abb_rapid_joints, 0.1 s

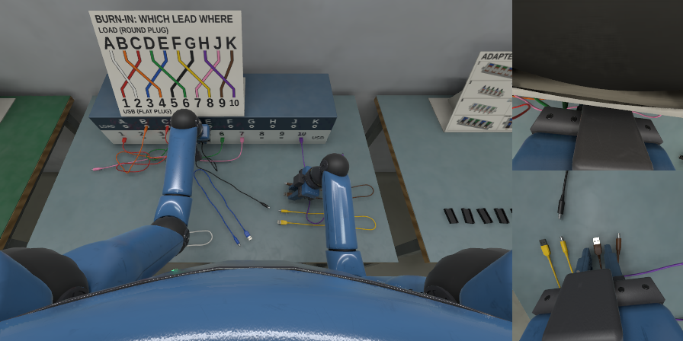R joints 0 -4 107 22 -100 -78, 420 -130 25, 4 37 -93, 99 -12 0, 26. L joints -1 17 87 -1 -82 1, 625 207 57, 38 1 -93, 0 -100 -1, 13. Torso joints 696. Base. Head 0 62. Camera 96 0 803, 47 0 -88, 0 -100 0
T_ROB_R: MoveAbsJ [-0.3,-3.9,107.1,22.2,-99.7,-78.3], vmax, fine, tool0;
T_ROB_R: g_MoveTo 26.2;
T_ROB_L: MoveAbsJ [-1.3,17.0,86.9,-0.9,-81.6,1.3], vmax, fine, tool0;
T_ROB_L: g_MoveTo 13.2;
Set_torso [695.9];
Set_base [0.0,0.0,0.0];
Set_head [0.0,62.0];

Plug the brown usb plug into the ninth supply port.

T_ROB_R: MoveAbsJ [-0.3,-4.2,106.1,22.1,-98.3,-78.6], vmax, fine, tool0;
T_ROB_L: MoveAbsJ [-1.3,16.8,87.5,-0.8,-82.1,1.2], vmax, fine, tool0;
T_ROB_L: g_MoveTo 0.5;
Set_base [0.2,0.0,0.0];
Set_head [-0.1,62.0];
